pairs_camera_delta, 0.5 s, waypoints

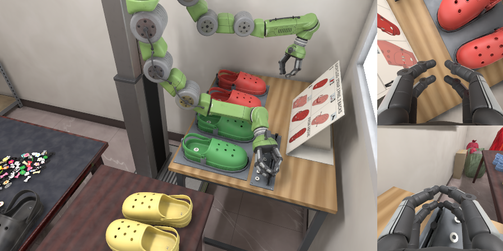R 312 176 1045, 9 86 -51, -100 8 -4, 0, tips 18 -7 146, 18 6 146, -18 13 147, -18 -12 147. L 501 -269 1421, -26 84 48, -67 -51 53, 16, tips 18 16 147, 18 -16 146, -18 -16 147, -18 16 147. Base. Camera 898, -3 -75 -66

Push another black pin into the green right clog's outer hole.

R: position x=-32 y=-38 z=-13 rotation rx=+17.0 ry=+3.8 rz=+1.6 thumb thumb_x=+0 thumb_y=+2 thumb_z=+0 index index_x=+0 index_y=-3 index_z=-2 middle middle_x=+0 middle_y=-5 middle_z=-2 ring ring_x=+0 ring_y=+5 ring_z=-2 | L: position x=+0 y=+0 z=+0 grip=-1 index index_x=+0 index_y=-1 index_z=+0 middle middle_x=+0 middle_y=+0 middle_z=+0 ring ring_x=+0 ring_y=+0 ring_z=+0 | base forward=+0 left=+0 turn_left=+0.0
